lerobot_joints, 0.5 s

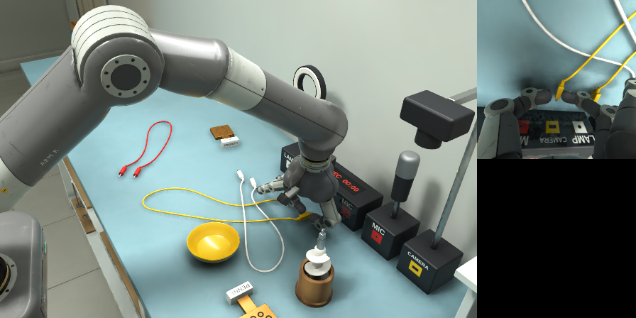R joints 7 43 13 83 -15 57 -124, 718 64 16, 9 16 -98, -36 93 12, 16, tips 0 -20 158, 30 122 159, 0 19 160, -30 118 163. Torso joints 621. Base. Camera 317 -575 689, 28 77 -57, 94 -34 0
{"j1.pos": 7.2, "j2.pos": 43.3, "j3.pos": 13.4, "j4.pos": 83.1, "j5.pos": -15.3, "j6.pos": 56.9, "j7.pos": -123.6, "grip.pos": 10, "thumb_x.pos": 0.0, "thumb_y.pos": -20.3, "thumb_z.pos": 157.7, "index_x.pos": 30.3, "index_y.pos": 122.5, "index_z.pos": 158.9, "middle_x.pos": 0.0, "middle_y.pos": 18.5, "middle_z.pos": 160.1, "ring_x.pos": -30.3, "ring_y.pos": 118.0, "ring_z.pos": 162.9, "t1.pos": 621.1, "forward.pos": 0.0, "left.pos": 0.0, "turn_left.pos": 0.0}

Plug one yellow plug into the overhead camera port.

{"j1.pos": 6.0, "j2.pos": 42.8, "j3.pos": 12.4, "j4.pos": 83.6, "j5.pos": -16.4, "j6.pos": 56.0, "j7.pos": -122.2, "grip.pos": 10, "thumb_x.pos": 0.0, "thumb_y.pos": -20.5, "thumb_z.pos": 157.8, "index_x.pos": 30.3, "index_y.pos": 124.5, "index_z.pos": 156.9, "middle_x.pos": 0.0, "middle_y.pos": 19.3, "middle_z.pos": 160.0, "ring_x.pos": -30.3, "ring_y.pos": 124.6, "ring_z.pos": 156.8, "t1.pos": 621.1, "forward.pos": -0.2, "left.pos": 0.0, "turn_left.pos": 0.0}
